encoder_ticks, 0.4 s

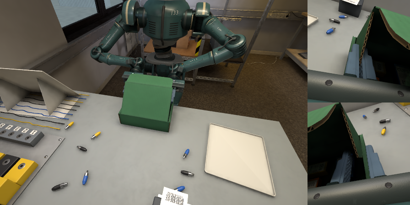R joints 42 38 -78 121 -26 -82 87, 500 -119 119, 96 -3 -26, -4 -100 -3, 26. L joints 84 30 -123 117 -8 -86 121, 525 106 119, 97 -1 -25, 0 -100 4, 2. Torso joints 447. Base. Camera 1048 123 581, -72 -14 -68, -19 98 0
2528,2477,1157,3429,1756,1118,3035,26,3006,2384,651,3375,1958,1064,3426,2,447,0,0,2048

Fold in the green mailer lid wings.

2510,2748,1257,3573,2029,1426,2862,66,3006,2390,649,3375,1963,1077,3428,0,447,0,0,2048
